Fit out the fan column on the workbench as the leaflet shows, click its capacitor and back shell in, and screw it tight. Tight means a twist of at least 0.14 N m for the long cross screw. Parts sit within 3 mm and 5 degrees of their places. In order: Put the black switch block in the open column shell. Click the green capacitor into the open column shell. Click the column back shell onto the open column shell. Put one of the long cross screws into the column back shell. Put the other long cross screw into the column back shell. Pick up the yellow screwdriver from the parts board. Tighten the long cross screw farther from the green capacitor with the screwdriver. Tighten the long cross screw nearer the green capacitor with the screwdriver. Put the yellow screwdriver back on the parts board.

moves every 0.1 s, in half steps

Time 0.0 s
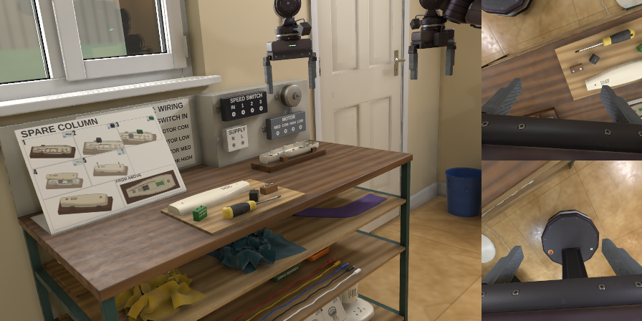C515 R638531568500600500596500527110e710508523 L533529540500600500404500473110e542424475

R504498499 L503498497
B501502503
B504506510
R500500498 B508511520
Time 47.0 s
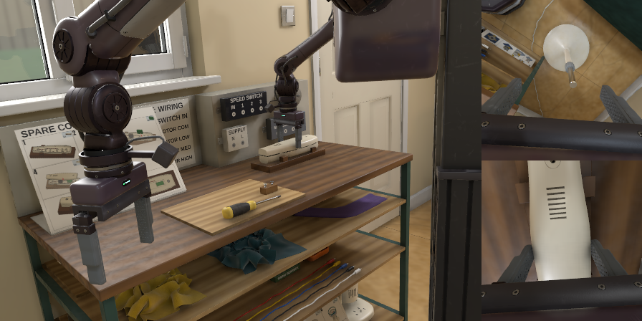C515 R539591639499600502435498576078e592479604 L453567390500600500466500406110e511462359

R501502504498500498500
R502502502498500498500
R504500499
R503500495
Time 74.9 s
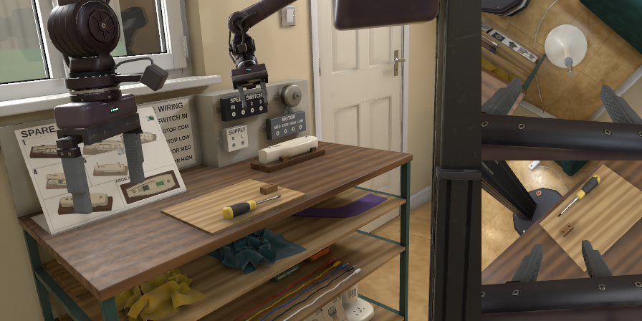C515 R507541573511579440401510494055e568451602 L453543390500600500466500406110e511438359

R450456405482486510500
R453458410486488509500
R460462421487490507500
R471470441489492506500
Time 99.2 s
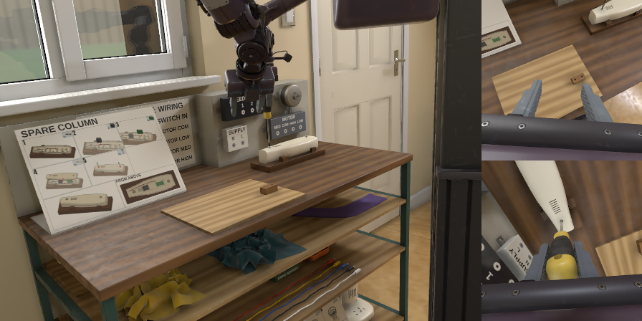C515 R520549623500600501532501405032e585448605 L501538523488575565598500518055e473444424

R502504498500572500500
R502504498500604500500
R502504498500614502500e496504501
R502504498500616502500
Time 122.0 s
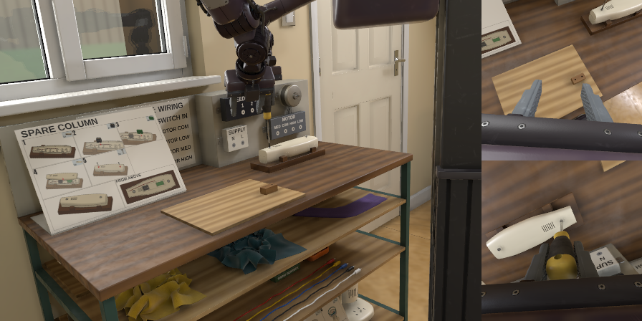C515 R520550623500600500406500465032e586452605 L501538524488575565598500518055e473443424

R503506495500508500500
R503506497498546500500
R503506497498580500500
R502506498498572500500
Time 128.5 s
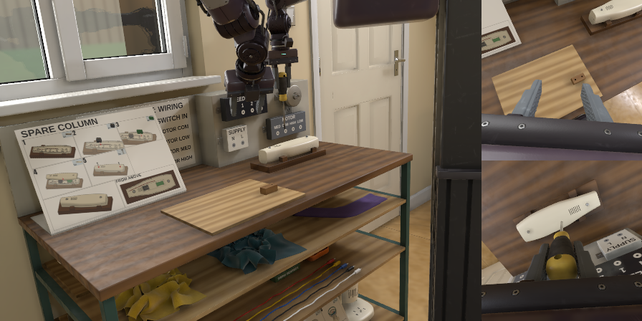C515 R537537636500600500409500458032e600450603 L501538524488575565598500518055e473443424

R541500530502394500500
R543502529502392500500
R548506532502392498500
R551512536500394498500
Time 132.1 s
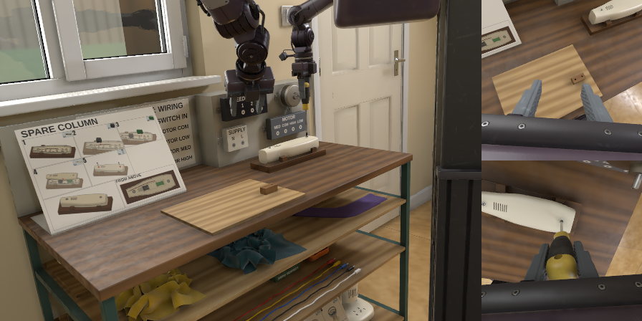C515 R558549654500600500563500578032e604452602 L501538523488575565598500518055e473443424

R502506498500608502500
R502506498500608500500
R502506498500608500500
R501506496500608500500
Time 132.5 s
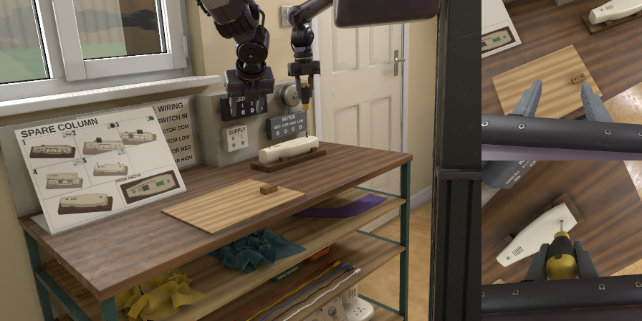C515 R558549654500600501600500505032e604452602 L501538523488575565598500518055e473443424

R501504496500600502500
R501500496500562502500
R502496498
R502492498
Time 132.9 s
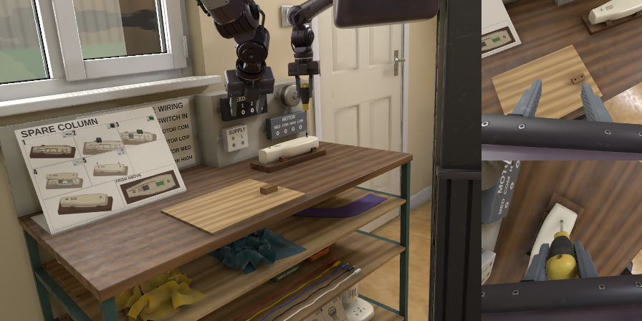C515 R558549654500600500595500468032e604452602 L501538524488575565598500518055e473443424

R501490496500492500500
R499490496500452500500
R502494498500408500500
R502496498500390500500
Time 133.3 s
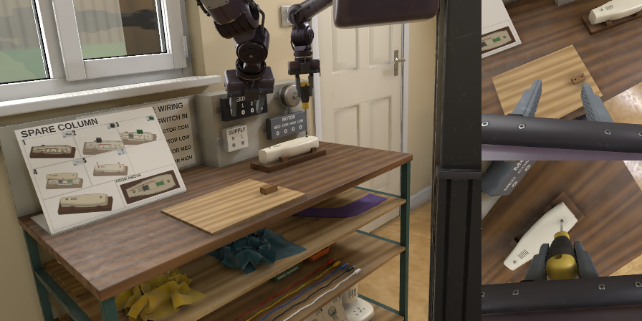C515 R558548654500600500599500515032e605451602 L501538523488575565598500518055e473443424

R501498496500386500500
R501498496500386502500
R502498498500388502500
R502496498502388500500
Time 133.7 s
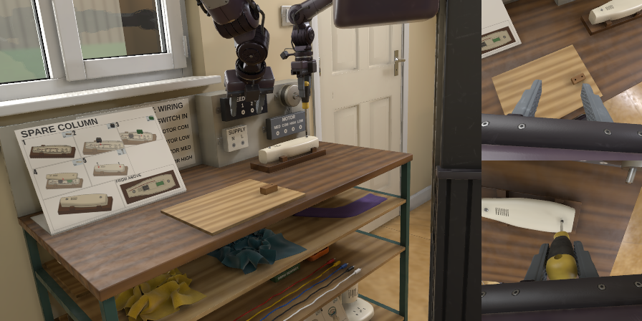C515 R558548654499600500552501585032e605451602 L501538524488575565598500518055e473443424

R501498496502386500500
R501498496500386500500e493502504
R501498496500386500500
R499496496500388502500
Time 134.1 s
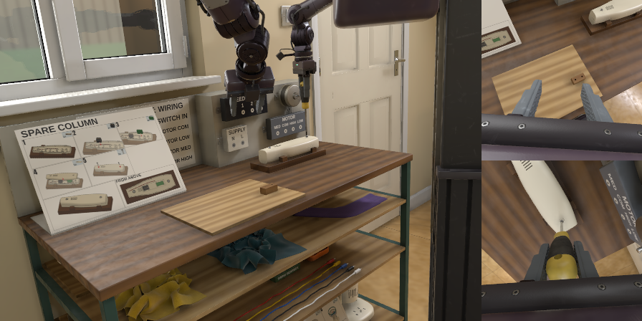C515 R557548653499600499467501595032e604451602 L501538524488575565598500518055e473443424

R501498496500386500500
R502496498502386500500
R501496496500386502500
R503496495500386502500
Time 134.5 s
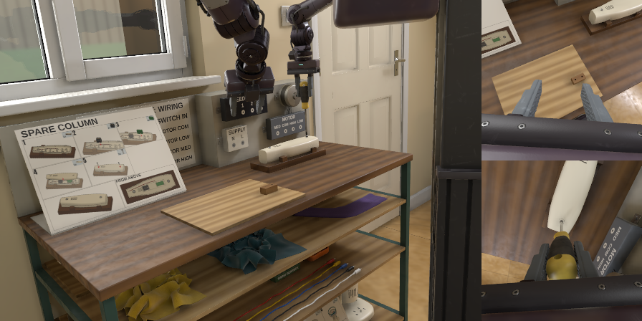C515 R557548653500600499406500535032e604452602 L501538524488575565598500518055e473443424

R503498495500388500500
R503498497500386500500
R502498498500386502500
R502498498500386502500
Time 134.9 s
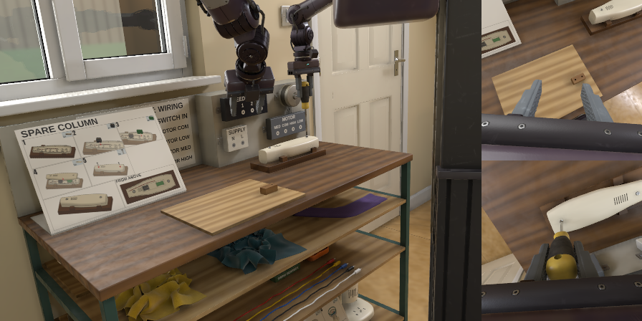C515 R558548653500600499413500450032e604452603 L501538524488575565598500518055e473443424

R501496496502386500500
R503496495502386500500
R503496497500394502500
R502498498498436500500
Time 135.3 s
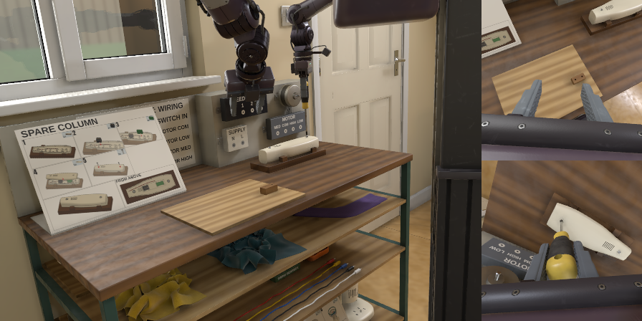C515 R558548653501600500475500403032e604451602 L501538523488575565598500518055e473443424

R502498498500480500500
hold
hold
R503502495500500500500
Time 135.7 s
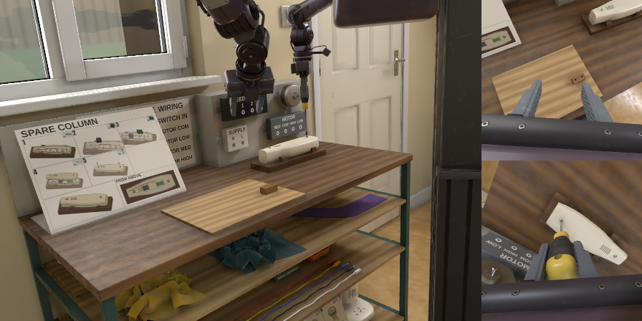C515 R558548653501600500479500402032e604451602 L501538524488575565598500518055e473443424

R503506495
R503506495
R503506495500506500500
R503506495500548500500
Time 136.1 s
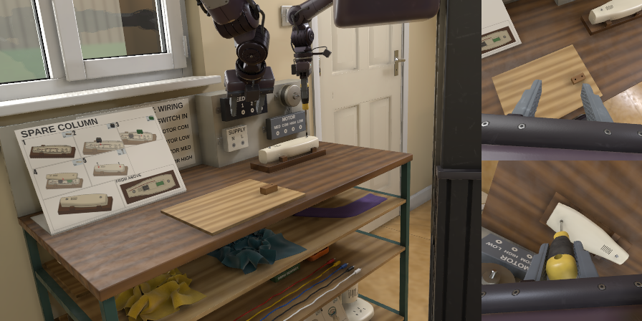C515 R558549653500600500477500403032e604452602 L501538523488575565598500518055e473443424

R501506496500592498500
R502504498498610498500
R502504498498614500500
R501504496500616500500
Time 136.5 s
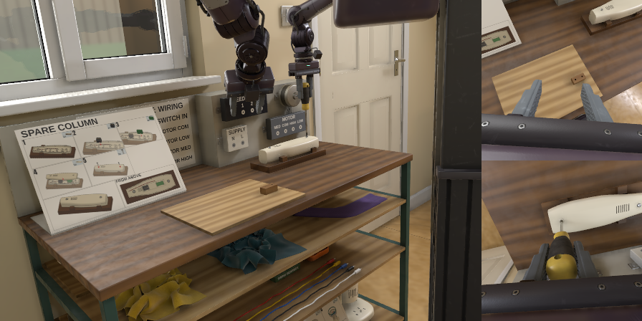C515 R558549653500600499410500457032e604452602 L501538523488575565598500518055e473443424

R501504496500614498500
R501504496500614500500
R501504496500614500500
R501504496500614500500
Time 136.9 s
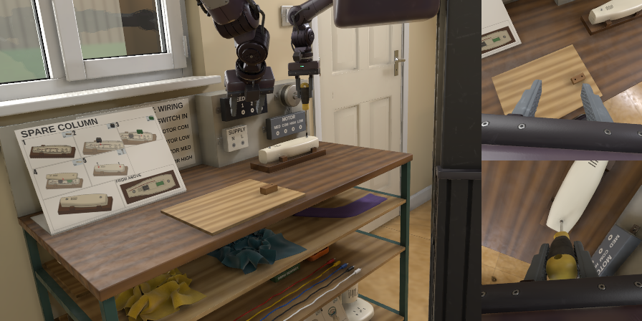C515 R558549653499600500409500542032e604452602 L501538523488575565598500518055e473443424

R502504498498614500500
R502504498498616500500
R501504496500616500500
R501504496500614500500
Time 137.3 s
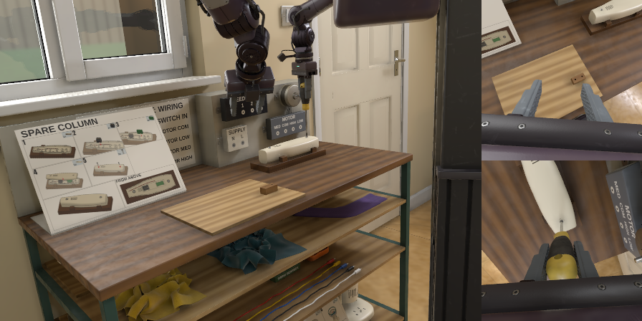C515 R558549653499600500464500593032e605452602 L501538523488575565598500518055e473443424

R502504498498614500500
R502504498498614500500
R501504496500614500500
R501504496500614500500
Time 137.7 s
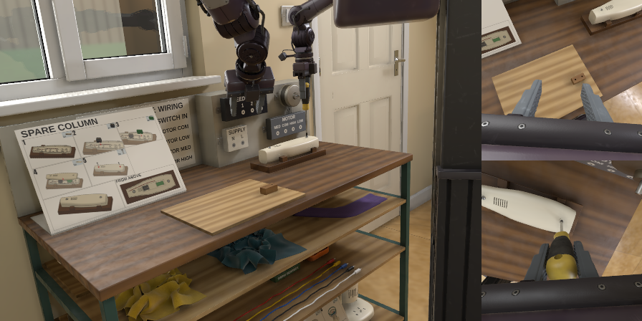C515 R558549653499600501558500582032e605452602 L501538523488575565598500518055e473443424

R502504498500614500500
R503504497500616500500
R503504497500616500500
R503504495500614500500
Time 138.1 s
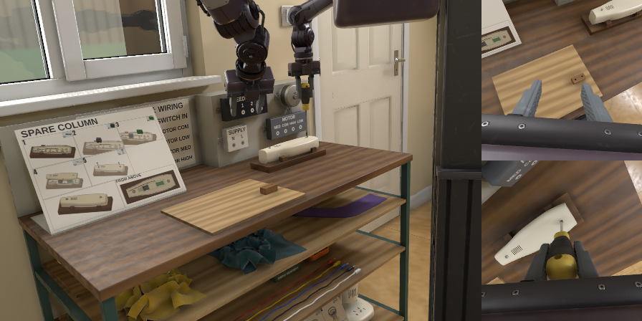C515 R558549653500600501598500518032e605452602 L501538523488575565598500518055e473443424

R503504495500606500500
R503500495500566500500
R502494498500524500500
R502490498
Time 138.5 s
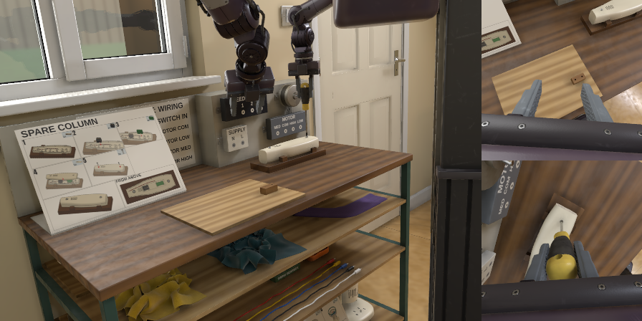C515 R558549654500600500595500468032e605452602 L501538524488575565598500518055e473443424

R501490496500492500500
R501492496502450500500
R501494496502408500500
R501496496500392500500
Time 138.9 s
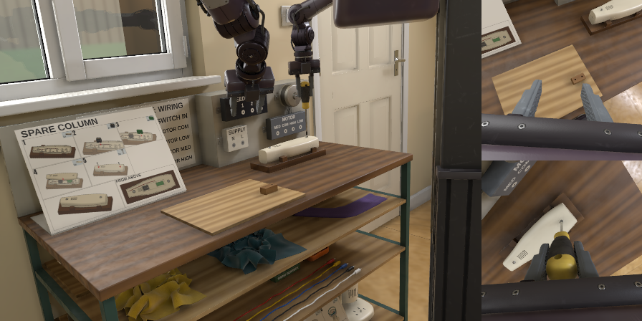C515 R558548653500600501599500515032e605452602 L501538523488575565598500518055e473443424

R502498498500388500500
R502498498500386500500
R502498498500386500500
R501498496500388500500
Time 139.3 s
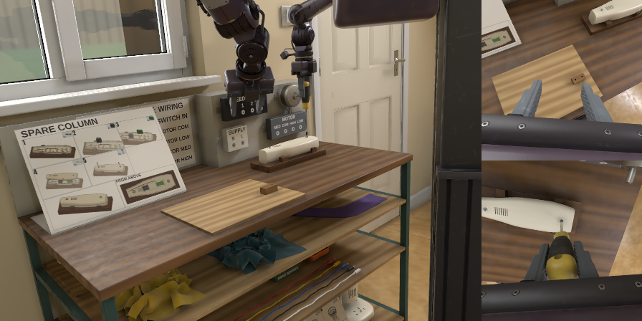C515 R558548654499600500552500586032e605452602 L501538524488575565598500518055e473443424

R501496496500388500500
R501496496502386500500
R501498496502386500500
R503498495500386500500
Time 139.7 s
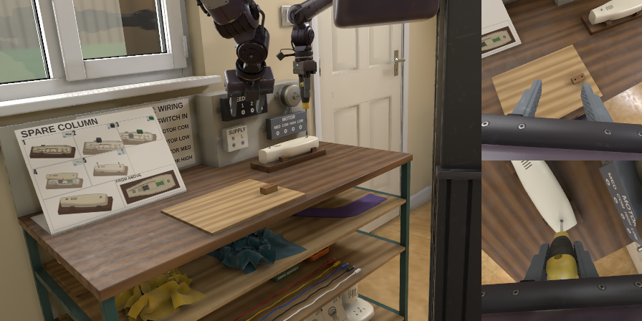C515 R558548653500600500467500595032e605452602 L501538523488575565598500518055e473443424

R501496496500386500500
R501496496500386500500
R501498496500386500500
R501498496500388502500
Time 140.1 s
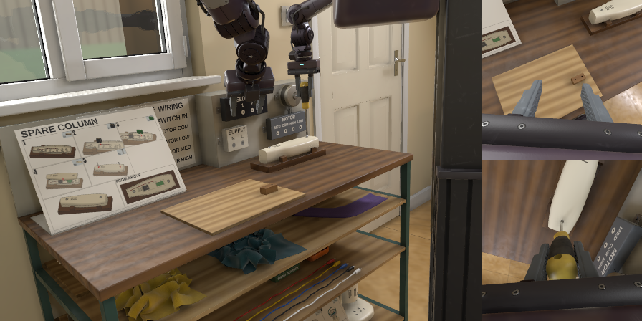C515 R558548653500600499406500535032e604453602 L501538524488575565598500518055e473443424

R501496496500388502500
R503496497502386500500
R503498497502386500500e493500504
R503498495500386500500
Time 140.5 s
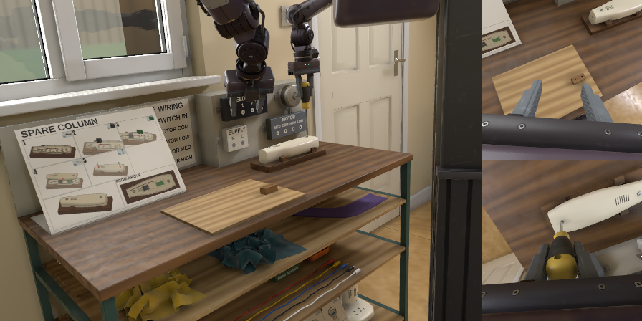C515 R558548653501600500413500450032e604452602 L501538524488575565598500518055e473443424

R501496496500386500500
R503498495500386500500
R502496498500394500500
R502496498500436500500
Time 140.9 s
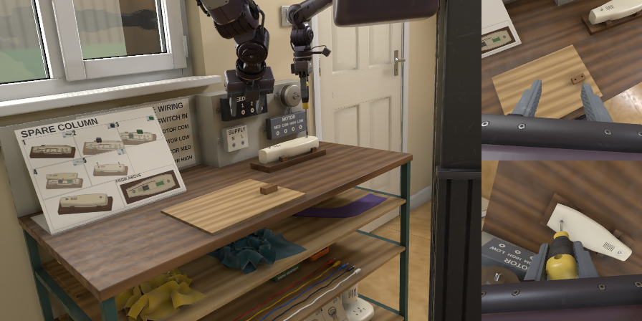C515 R558548653501600500475500403032e604452602 L501538524488575565598500518055e473443424

R502498498500480500500
hold
hold
R501502496500500502500
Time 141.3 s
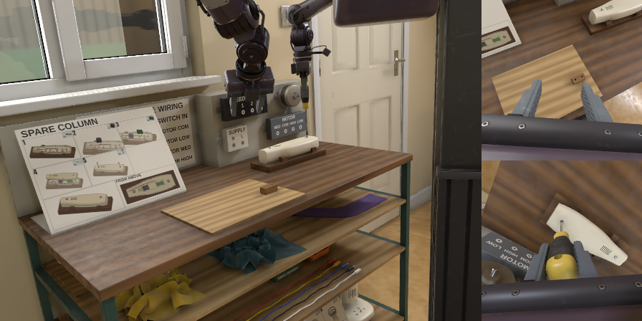C515 R558548653501600500479500402032e604452602 L501538524488575565598500518055e473443424

R501506496500498502500
R503506495
R501506496500508500500
R501506496500550500500
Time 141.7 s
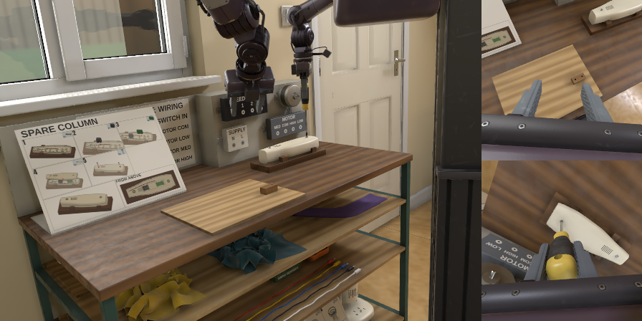C515 R558549653500600500472500404032e604452602 L501538523488575565598500518055e473443424

R501506496498592500500
R502504498498610500500
R501504496498614500500
R501504496500614500500
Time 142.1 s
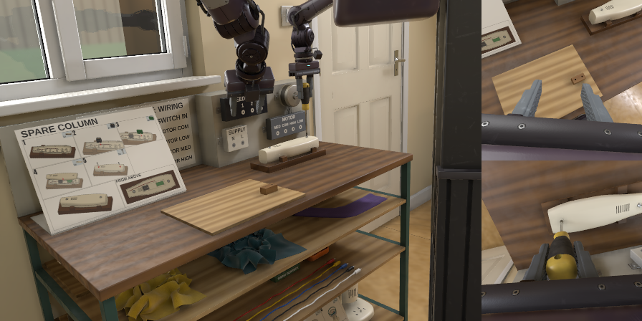C515 R558549653500600499410500457032e604452602 L501538524488575565598500518055e473443425

R499504496500614500500
R499504496498614500500
R501504496498614500500
R501504496500614500500
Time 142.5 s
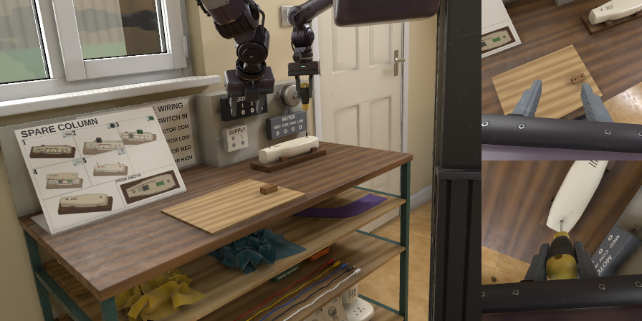C515 R558549653499600499409500541032e604453602 L501538523488575565598500518055e473443425

R501504496500616500500
R501504496498616500500
R502504498498614502500
R501504496498614502500
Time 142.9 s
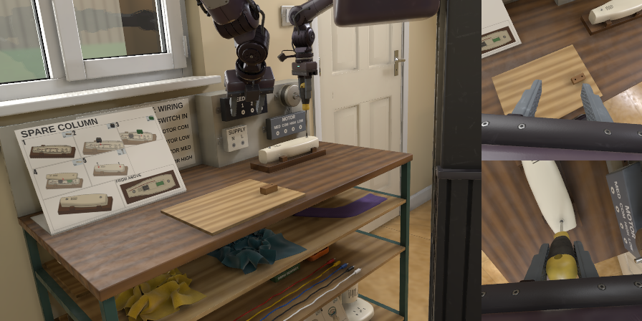C515 R558549653499600500474500597032e605452602 L501538523488575565598500518055e473443425

R499504496500614500500
R499504496500614500500
R502504498498616502500
R502504498498614502500
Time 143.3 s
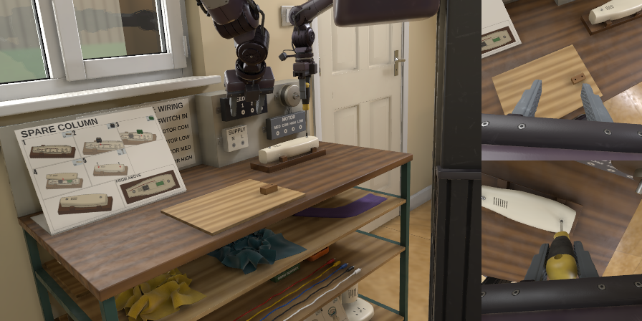C515 R558549653499600501558500581032e605452602 L501538523488575565598500518055e473443424

R502504498500614502500
R501504496500614502500
R502504498500614500500
R500504498500616500500
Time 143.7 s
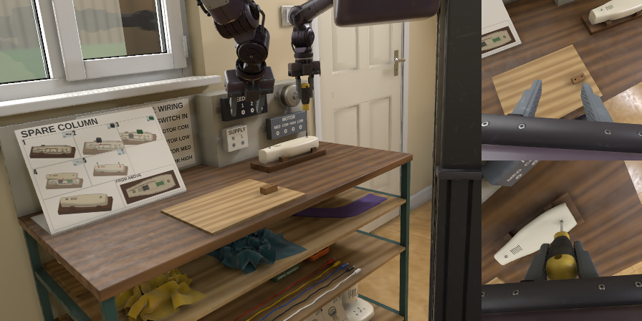C515 R558549653500600501600500508032e605453602 L501538523488575565598500518055e473443425

R502504498500608502500
R501500496500566502500
R501494496
R502490498500504500500
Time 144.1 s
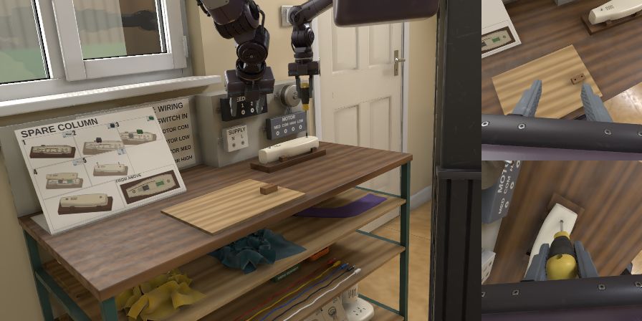C515 R558549653500600501595500468032e605453602 L501538524488575565598500518055e473443425

R502488498500494500500
R501492496502452502500
R501496496502408502500
R503496495500390500500
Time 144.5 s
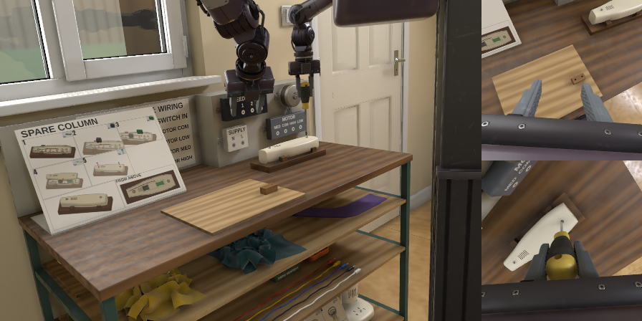C515 R558548653499600501599501515032e606451602 L501538523488575565598500518055e473443424

R502496498500388500500
R502498498502386500500
R501498496502386500500
R501496496502388500500
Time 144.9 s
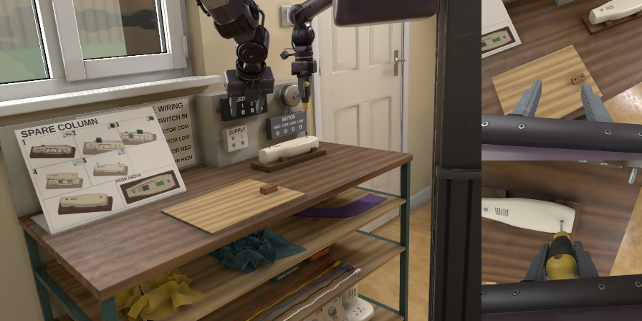C515 R558548654499600500552500586032e606451602 L501538524488575565598500518055e473443424

R501496496502388500500
R501498496500386500500
R501498496500392500500
R501498496502418500500
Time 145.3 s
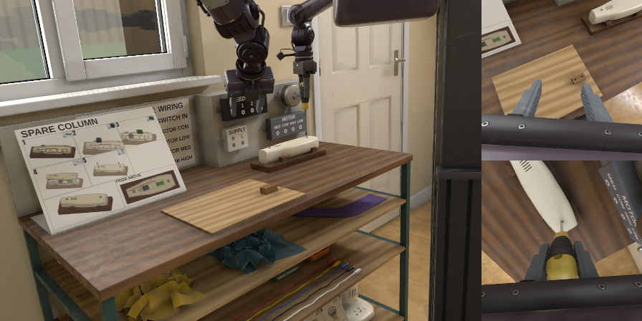C515 R557548653499600499472500596032e605452602 L501538524488575565598500518055e473443424

R503498497502448500500
R503496495500460500500
R503496495500462500500
R501496496500464500500
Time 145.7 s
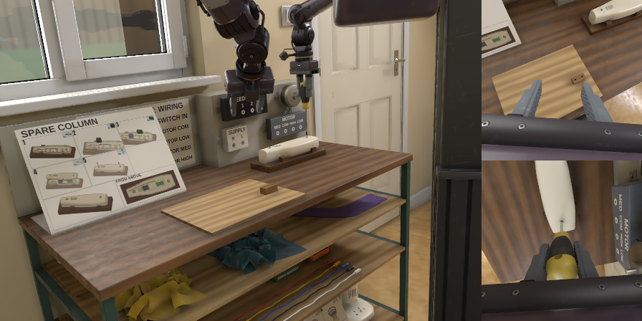C515 R558548653499600499443500582032e605452602 L501538524488575565598500518055e473443424

R501498496500458500500
R501498496502430502500
R501498496502402502500
R503496495502390500500
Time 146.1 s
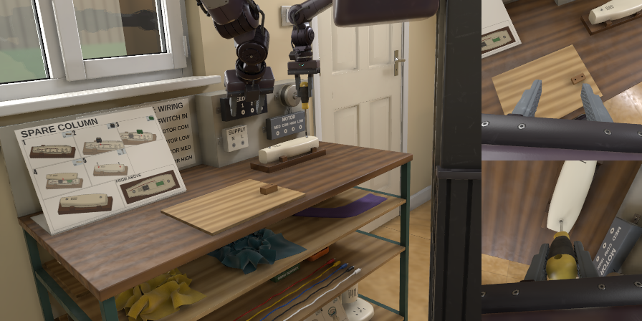C515 R557548653499600499406499535032e605452602 L501538524488575565598500518055e473443424

R503496495500386500500
R503498497500386500500
R502498498502386500500
R501496496502386500500
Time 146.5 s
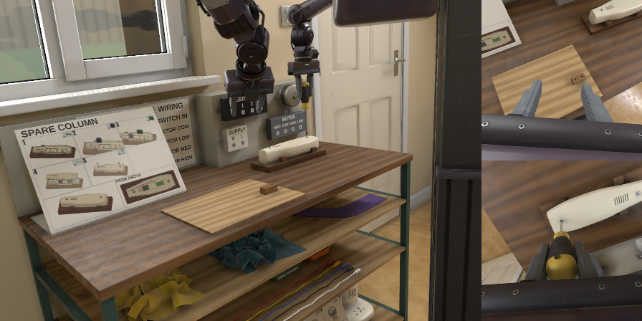C515 R557548653500600499413500450032e604453602 L501538524488575565598500518055e473443424

R503496495500388500500
R505498497500388500500
R503498497500394500500
R502496498500434500500
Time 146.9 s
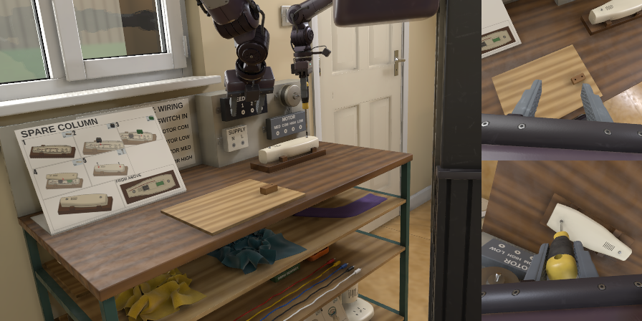C515 R558548653501600500475500403032e604453602 L501538524488575565598500518055e473443424

R501496496500478502500
hold
hold
R502502498502500498500
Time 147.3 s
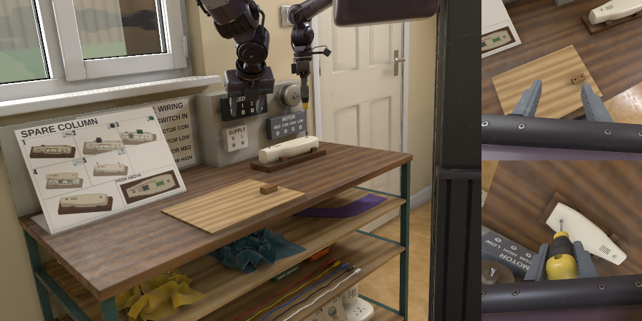C515 R558548653501600500479500402032e605452602 L501538524488575565598500518055e473443424

R502508498
R501508496
R503506497502508500500
R503506497500550500500
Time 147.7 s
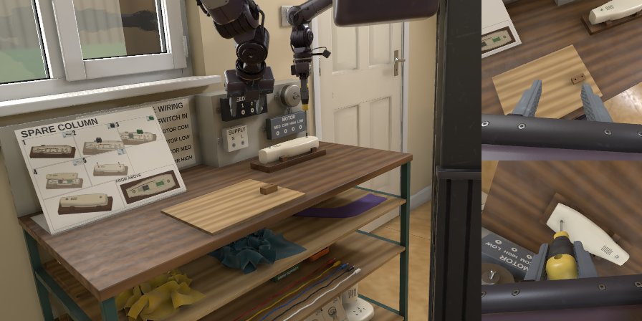C515 R558549653501600500472500404032e604453602 L501538523488575565598500518055e473443424

R503506497500594500500
R502506498500610500500
R501506496500614500500
R501506496500616500500
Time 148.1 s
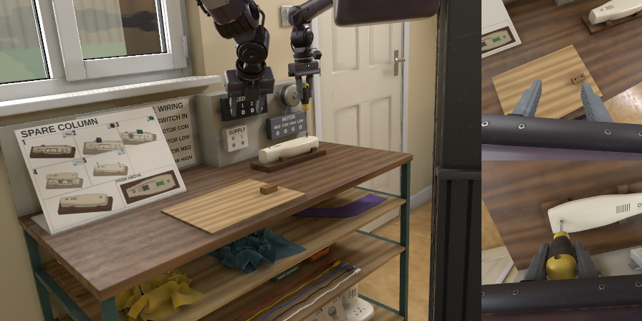C515 R558549653501600499410500457032e604454602 L501538523488575565598500518055e473443425

R501506496500614500500
R501506496500614500500
R502506498500614500500
R502506498500616500500
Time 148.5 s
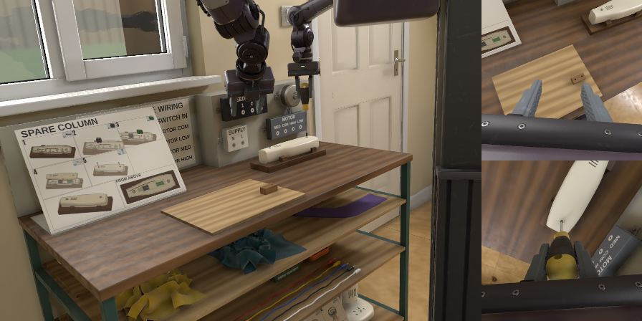C515 R558550653500600499409500542032e604454602 L501538523488575565598500518055e473443425

R501506496500616500500
R501506496502614500500
R502506498500614502500
R503506497500616502500
